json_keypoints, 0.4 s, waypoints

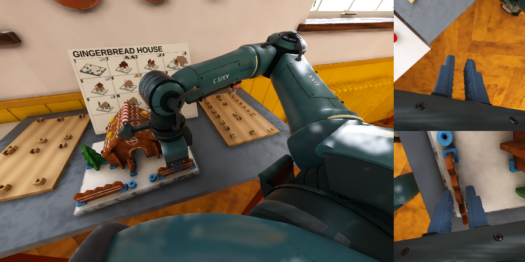R 301 -104 53, -1 0 -100, 98 -20 -1, 19. L 348 390 291, 0 1 -100, -94 -35 0, 15. Base. Head -32 43. Camera 100 -44 364, 62 -39 -68, -53 -85 0
{"right": {"points": [301.6, -104.1, 173.1, 281.8, -100.3, 53.2, 319.9, -108.2, 52.9]}, "left": {"points": [348.0, 389.5, 411.4, 331.8, 384.4, 291.3, 364.3, 396.3, 291.4]}, "base": [0.0, 0.0, 0.000], "head": [-0.563, 0.746]}

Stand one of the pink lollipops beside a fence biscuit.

{"right": {"points": [315.6, -128.4, 228.6, 291.4, -120.7, 108.4, 341.2, -135.5, 108.7]}, "left": {"points": [348.2, 389.7, 411.4, 332.0, 384.6, 291.3, 364.5, 396.5, 291.5]}, "base": [-0.2, 0.3, 0.000]}
